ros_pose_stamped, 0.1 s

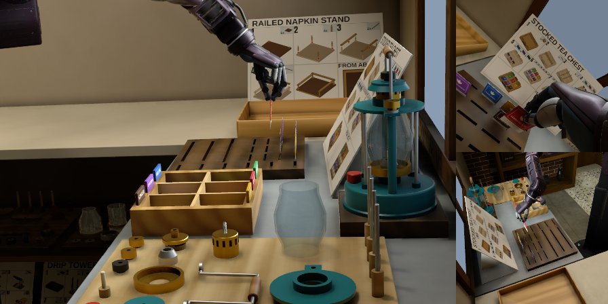R 515 -345 983, 2 -2 -100, 80 -60 3, 0, tips 12 33 105, 21 44 106, 6 45 106, -8 34 49, -18 34 44. Base. Camera -390 -1686 1263, 49 84 -24, 85 -52 -6
pose: {position: {x: 0.5154, y: -0.3452, z: 0.9829}, orientation: {x: 0.894, y: 0.447, z: 0.007, w: 0.013}}
gripper: {position: 0.0000}
thumb: {thumb_x: 0.0123, thumb_y: 0.0335, thumb_z: 0.1054}
index: {index_x: 0.0207, index_y: 0.0444, index_z: 0.1060}
middle: {middle_x: 0.0056, middle_y: 0.0451, middle_z: 0.1061}
ring: {ring_x: -0.0081, ring_y: 0.0345, ring_z: 0.0489}
little: {little_x: -0.0179, little_y: 0.0336, little_z: 0.0441}
base: {forward: 0.0000, left: 0.0000, turn_left: 0.000}

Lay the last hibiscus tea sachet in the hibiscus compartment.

pose: {position: {x: 0.4641, y: -0.3817, z: 0.9784}, orientation: {x: 0.895, y: 0.447, z: 0.003, w: -0.001}}
thumb: {thumb_x: 0.0135, thumb_y: 0.0455, thumb_z: 0.1012}
index: {index_x: 0.0187, index_y: 0.0393, index_z: 0.1041}
middle: {middle_x: 0.0047, middle_y: 0.0393, middle_z: 0.1035}
ring: {ring_x: -0.0082, ring_y: 0.0350, ring_z: 0.0484}
little: {little_x: -0.0179, little_y: 0.0346, little_z: 0.0441}
